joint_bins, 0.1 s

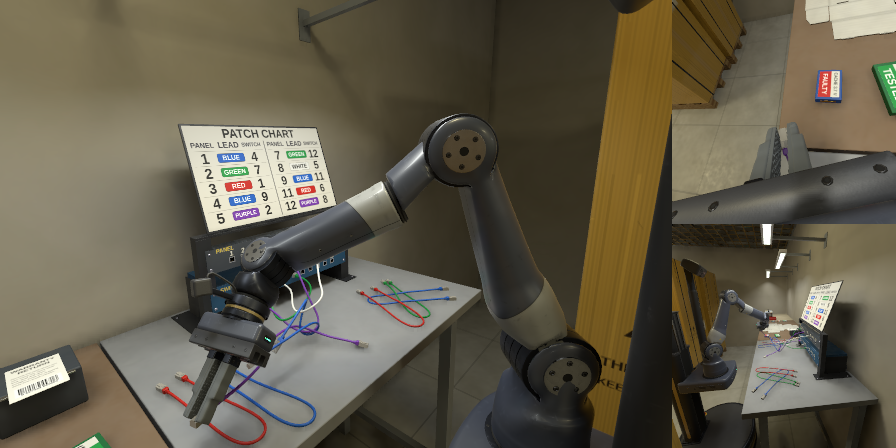R joints -38 31 85 55 59 -96, 367 437 969, -22 72 -66, 96 29 -2, 11. Torso joints 404. Base. Camera -25 585 1298, 66 -71 -22, -74 -68 -3

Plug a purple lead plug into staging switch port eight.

128 130 133 124 123 127 0 128 128 128 128
